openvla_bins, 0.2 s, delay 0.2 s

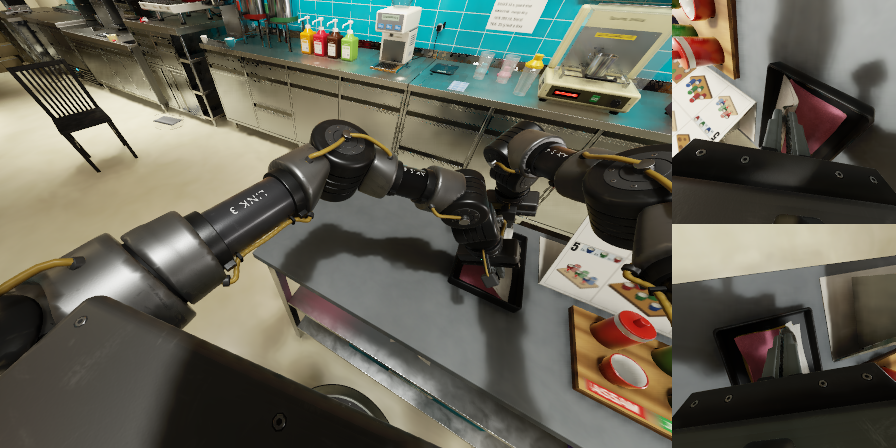R 497 -3 683, 43 56 71, 80 13 -59, 2. L 396 119 578, 60 57 56, -70 4 71, 8. Base. Head 20 49. Camera 595, 0 -66 -75

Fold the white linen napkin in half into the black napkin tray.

123 129 134 132 123 132 3 122 129 134 131 123 132 12 128 128 128 128 128
